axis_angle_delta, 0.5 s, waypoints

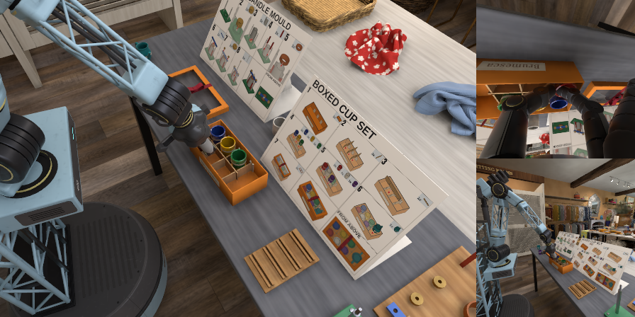R 540 -50 68, 30 26 -92, -32 93 16, 0, tips 0 -11 174, 30 126 155, 0 11 177, -30 126 155. Base. Camera 415 -714 863, 20 57 -80, 94 -33 0

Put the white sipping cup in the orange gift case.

position: 0.0 0.0 0.0; gripper: 1.5; thumb: 0.0 -0.9 0.1; index: 0.0 0.0 0.0; middle: 0.0 0.7 0.0; ring: 0.0 -0.1 0.1
